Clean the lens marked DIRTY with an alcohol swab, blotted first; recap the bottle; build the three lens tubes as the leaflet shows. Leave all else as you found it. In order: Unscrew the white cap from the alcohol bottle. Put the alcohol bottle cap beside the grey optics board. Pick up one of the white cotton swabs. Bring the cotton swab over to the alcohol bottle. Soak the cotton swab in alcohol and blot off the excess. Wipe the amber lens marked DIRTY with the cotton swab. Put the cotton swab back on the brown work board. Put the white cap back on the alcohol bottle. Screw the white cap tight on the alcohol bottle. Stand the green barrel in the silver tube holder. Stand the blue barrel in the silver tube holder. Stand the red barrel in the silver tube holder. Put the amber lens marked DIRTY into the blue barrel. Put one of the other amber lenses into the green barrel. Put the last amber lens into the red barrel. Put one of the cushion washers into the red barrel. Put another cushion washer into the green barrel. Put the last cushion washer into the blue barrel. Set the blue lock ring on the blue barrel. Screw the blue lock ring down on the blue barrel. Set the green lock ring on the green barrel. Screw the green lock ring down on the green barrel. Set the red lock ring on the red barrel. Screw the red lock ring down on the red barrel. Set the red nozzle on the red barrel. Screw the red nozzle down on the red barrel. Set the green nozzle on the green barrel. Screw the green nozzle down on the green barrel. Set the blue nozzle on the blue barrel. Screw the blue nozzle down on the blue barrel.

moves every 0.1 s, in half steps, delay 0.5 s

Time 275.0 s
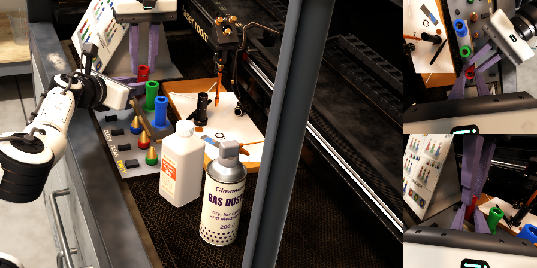C535 R480671541554532578582500443024e443635414 L478661538500600500404500473027e415595579

L500502500500614500500
L500502500500614500500
L500502500502616499500e500500500
L498502501502616499500
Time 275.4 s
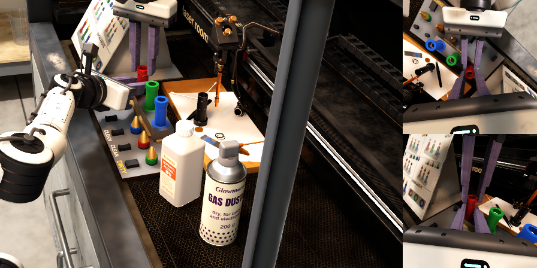C535 R480671541554532578582500443024e443635414 L478661538500600500412500547027e415596579

L498502501500616500500
L498502501501614502500
L498502501503614501500e502500499
L498502501502616499500
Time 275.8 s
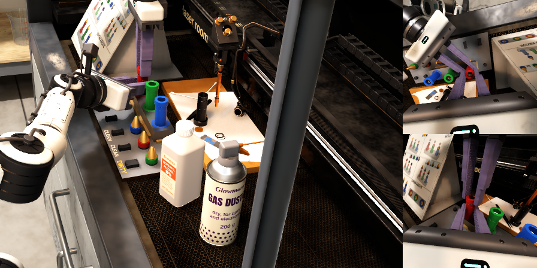C535 R480671541554532578582500443024e443635414 L478661538500600499479501598027e415597579

L498502501500616500500
L498502501500616500500e500500500
L501502502500616500500
L499502503502614499500
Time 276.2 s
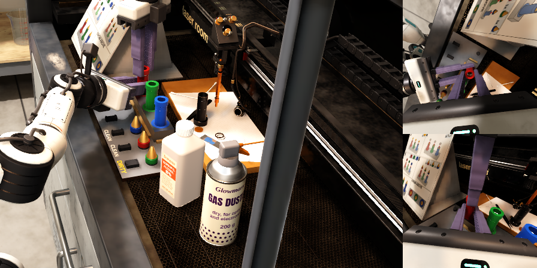C535 R480671541554532578583500443024e443635414 L478661538500600499562500579027e415597579

L499502503502614499500
L499502503503616501500e502500499
L501502502501616502500
L501502502500614500500
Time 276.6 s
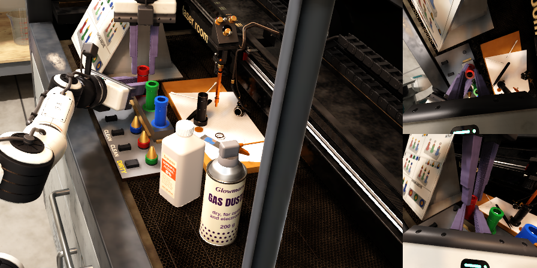C535 R480671541554532578582500443024e443635414 L478661538500600500600500502027e415597579

L501502502502612499500e500500500
L501502502502598499500
L501502502502578499510
L500502500502546499509
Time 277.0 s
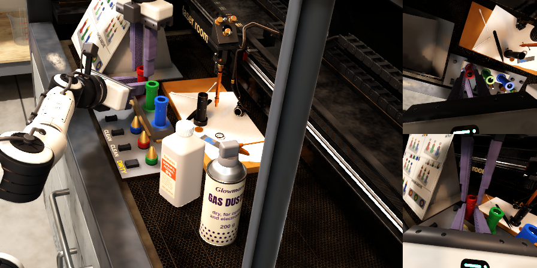C535 R480671541554532578582500443024e443635414 L478661538501600500566499425027e415598580

hold
hold
hold
hold
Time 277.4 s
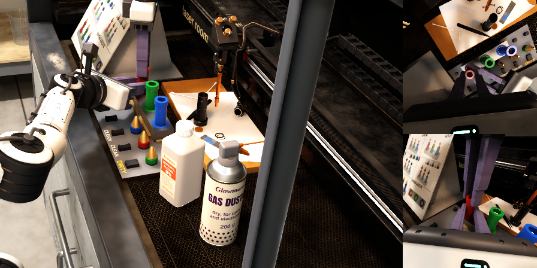C535 R480671541554532578582500443024e443635414 L478661538500600499490499400027e415598580

L500498500500494500500
L500498500500468500500
L502500499500438500500
L502500499500412500500e498496501
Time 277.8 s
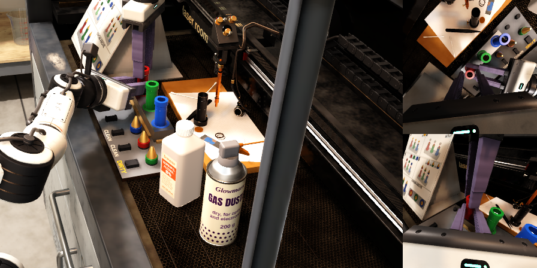C535 R480671541554532578583500444024e443635414 L478662538500600500470500405036e415599580

L501500502498396501500
L500500500498388501500
L500500500500386500500e496496502
L500500500500386500500
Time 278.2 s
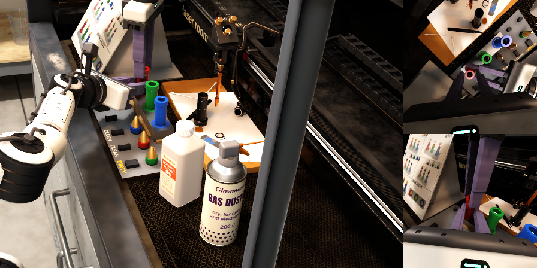C535 R480671541554532578583500444024e443635414 L478661538500600500480500402036e415599579

L500500500500386500500
L500500500500386500500e496496502
L500500500500386500500
L500500500500386500500
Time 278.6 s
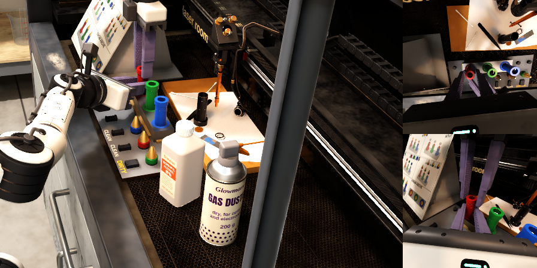C535 R480671541554532578583500444024e443635414 L478662538500600500552500415036e415598579

L498500501500386500500
L500500500500386500500e499492498
L500500500500386500500
L500498500500386500500
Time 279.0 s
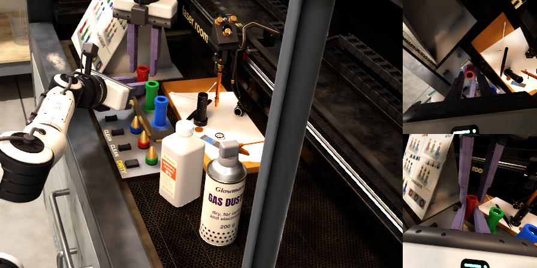C535 R480671541554532578583500444024e443635414 L478661538500600500599500485036e415597579

L500500500499386498500
L500502500499386498500
L498500501500386500500e500496500
L498500501500386500500
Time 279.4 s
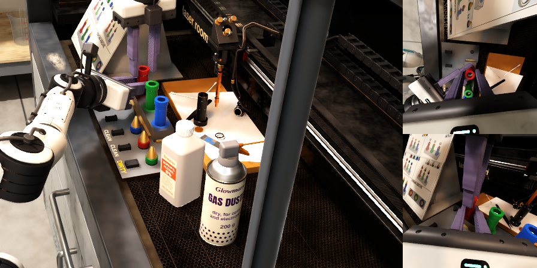C535 R480671541554532578583500444024e443635414 L478662538500600500576500565036e415597579

L500500500500386500500
L500500500498386501500e501492497
L500500500500390500500
L500498500500404500500
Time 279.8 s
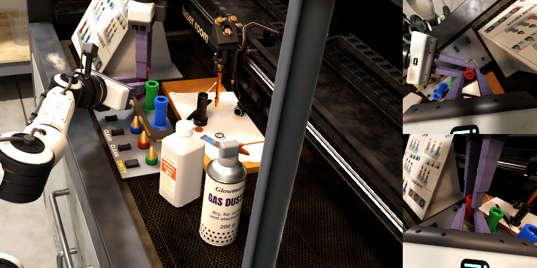C535 R480671541554532578583500444024e443635414 L478662538500600500499500600036e415597579

L500500500500424500482
L500500500500456500500
hold
L500500500500498500500
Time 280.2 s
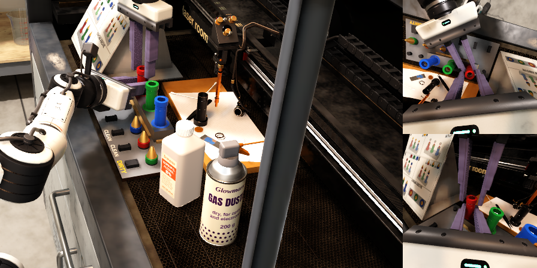C535 R480671541554532578583500444024e443635414 L478662538500600500423500564036e415596579

hold
hold
hold
hold
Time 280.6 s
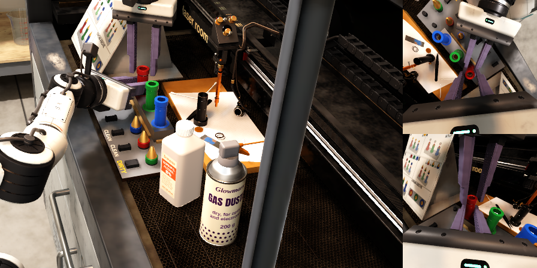C535 R480671541554532578583500444024e443635414 L478661538500600500401500513036e414595579

L500500500500532500500
L500500500500566500500
L500500500500590500500
L500500500500604500500e500498500
L500500500500612500500
L500500500500614500500
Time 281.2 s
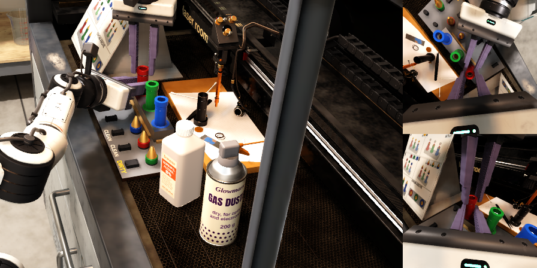C535 R480671541553532578583500444024e443635414 L478661538500600500401500512028e415595579

L500500500500614500500
L500500500502614499500e502498499
L500500500502614499500
L500500500502614499500
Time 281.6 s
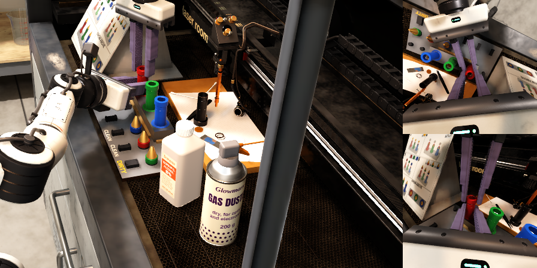C535 R480671541553532578582500443024e443635414 L478661538500600500421500561028e415596579

L501500502500614500500
L501500502500614500500e500500500
L500500500502614499500
L500500500502614499500
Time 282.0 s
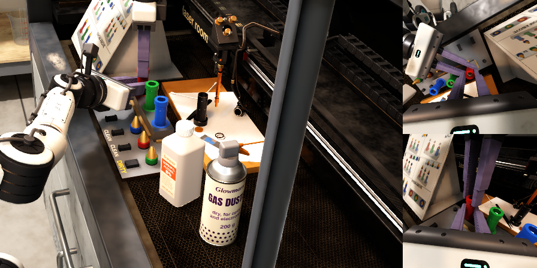C535 R480671541553532578582500443024e443635414 L478661538500600499495501600028e415596579

L500500500502614499500
L500500500500614500500e500500500
L500500500500614500500
L500500500500614500500
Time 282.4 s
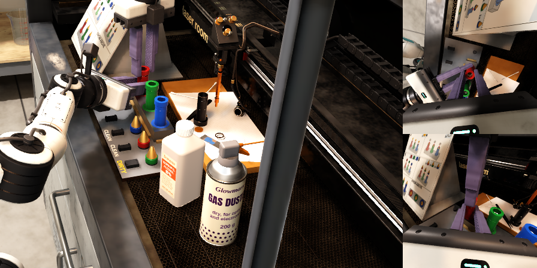C535 R480671541553532578583500443024e443635414 L478661538500600499579501561028e415597579

L500500500500614500500e500500500
L500500500500614500500
L500500500502614499500
L500500500502612499500
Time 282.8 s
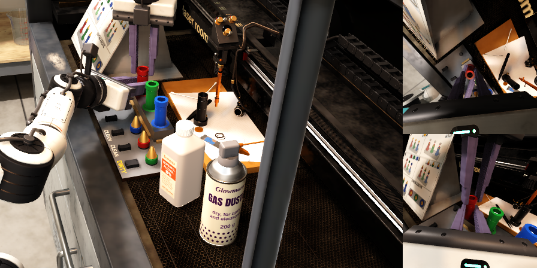C535 R480671541554532578583500443024e443635414 L478661538500600500598500479028e415598579

L500500500500598500500e498498501
L500500500500576500510
L500500500502544499508
hold
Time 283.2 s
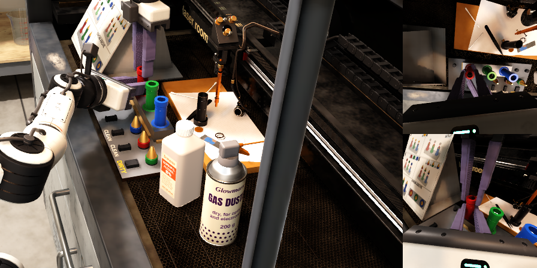C535 R480671541553532578582500443024e443635414 L478662538500600500547500412028e415598579

hold
hold
hold
L501500502500494500500
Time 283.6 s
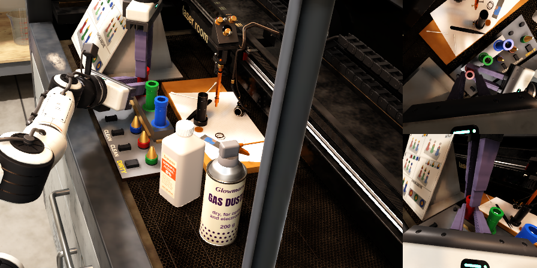C535 R480671541553532578583500443024e443635414 L478662538500600499477499403028e415598579

L501500502500468500500
L500500500500438500500
L500500500500412500500
L500500500498396501500e498496501
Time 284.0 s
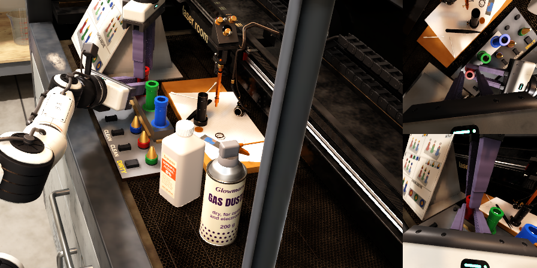C535 R480671541553532578583500444024e443635414 L478662538500600500470500404036e415598579

L498500501498388501500
L500500500500386500500
L500500500500386500500e499492498
L500500500500386500500
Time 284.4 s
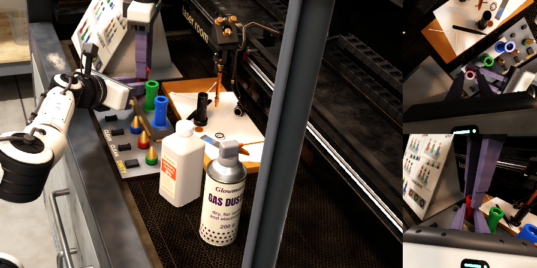C535 R480671541553532578583500444024e443635414 L478662538500600500487500401036e415598579

L498498501500386500500
L499500498500386500500
L500500500500386500500
L500500500498386501500
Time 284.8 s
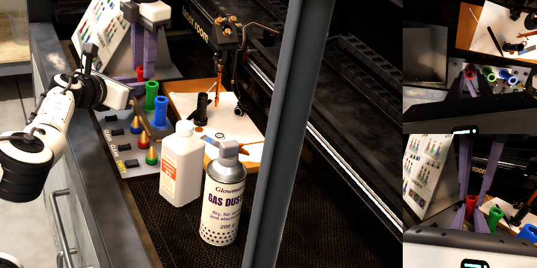C535 R480671541553532578583500444024e443635414 L478662538500600500569500428036e415598579

L500500500497386499500e498494501
L500500500500386500500
L498500501500386500500
L498502501500386500500
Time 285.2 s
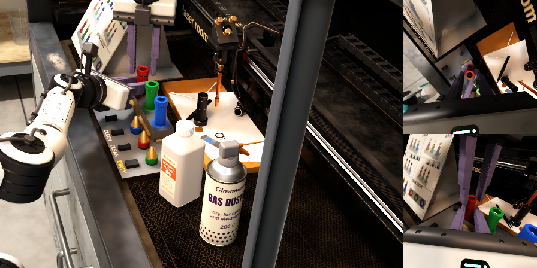C535 R480671541553532578583500444024e443635414 L478662538500600500600500506036e415597579

L500500500500386500500
L500500500500386500500e501490497
L500500500500386500500
L500498500500386500500
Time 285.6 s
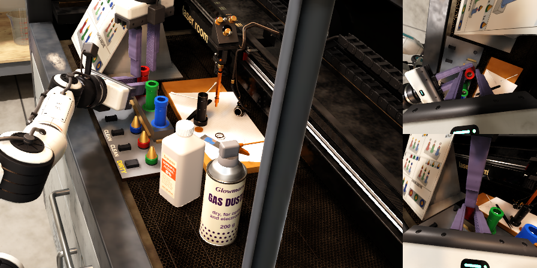C535 R480671541553532578583500444024e443635414 L478661538500600500560500580036e415596579

L500498500500386500500
L500500500500390500500
L500500500500404500500
L500500500500424500482e498496501
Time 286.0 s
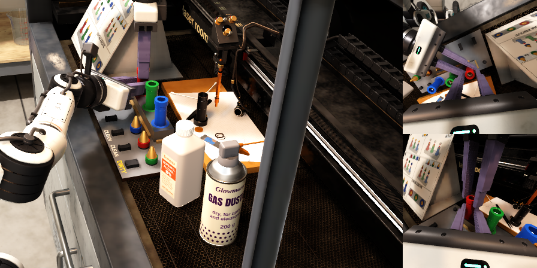C535 R480671541553532578583500444024e443635414 L478662538500600500478500597036e415596579

L500500500500456500500
hold
L500500500500498500500
hold
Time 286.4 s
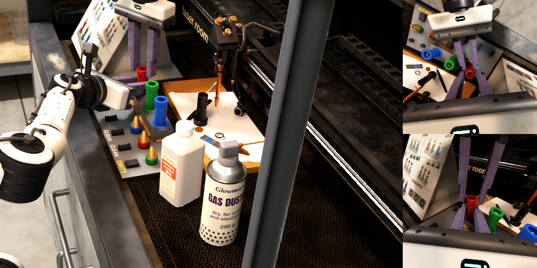C535 R480671541553532578583500444024e443635414 L478661538500600500412500547036e415596579

hold
hold
hold
L500500500500532500500
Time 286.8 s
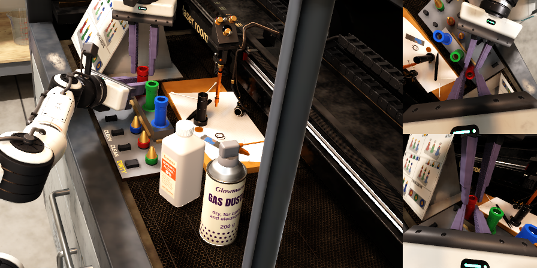C535 R480671541553532578583500444024e443635414 L478661538500600500401500512028e414595579

L500500500500566500500
L500500500500590500500
L500500500500604500500e500500500
L500500500500612500500
L500500500500614500500
L500500500502614499500e500500500
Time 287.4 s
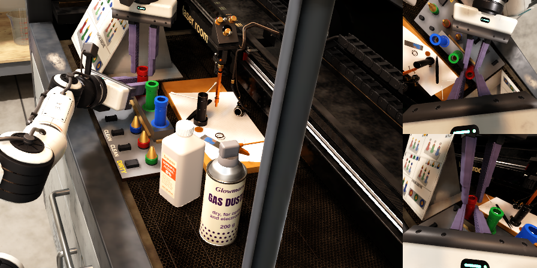C535 R480671541553532578583500444024e443635414 L478661538500600500404500529028e415596579

L500500500502614499500
L500500500502614499500
L501500502500614500500
L501500502500614500500e502500499
